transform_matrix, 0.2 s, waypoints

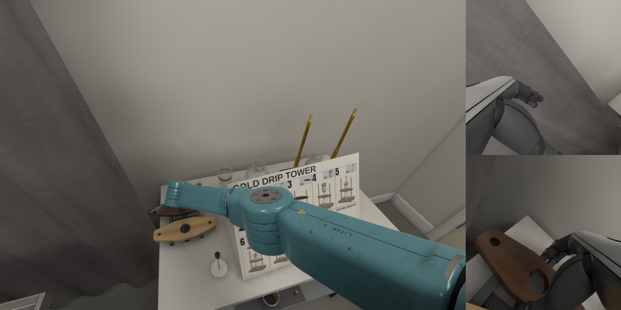R 598 53 27, 0 0 -100, 100 0 0, 66, tips 15 7 124, 24 88 125, 7 88 125. L 448 310 684, 0 0 -100, -100 0 0, 96, tips 15 12 123, 21 -106 124, 4 -106 125. Base. Head -15 42. Camera 148 -21 652, 72 -19 -67, -26 -97 0
right matrix: 0.003 1.000 0.000 0.598 1.000 -0.003 -0.003 0.053 -0.003 0.000 -1.000 0.027; gripper: 0.066; thumb: 0.015 0.007 0.124; index: 0.024 0.088 0.125; middle: 0.007 0.088 0.125
left matrix: 0.000 -1.000 -0.002 0.448 -1.000 0.000 0.000 0.310 0.000 0.002 -1.000 0.684; gripper: 0.096; thumb: 0.015 0.012 0.123; index: 0.021 -0.106 0.124; middle: 0.004 -0.106 0.125
base: 0.000 0.000 0.000
head: -0.260 0.731

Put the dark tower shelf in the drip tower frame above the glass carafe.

right matrix: 0.013 1.000 0.001 0.599 1.000 -0.013 -0.003 0.053 -0.003 0.001 -1.000 0.027; gripper: 0.051; thumb: 0.017 0.036 0.120; index: 0.023 0.072 0.124; middle: 0.006 0.073 0.123
left matrix: 0.000 -1.000 0.000 0.448 -1.000 0.000 0.000 0.310 0.000 0.000 -1.000 0.683
head: -0.257 0.730
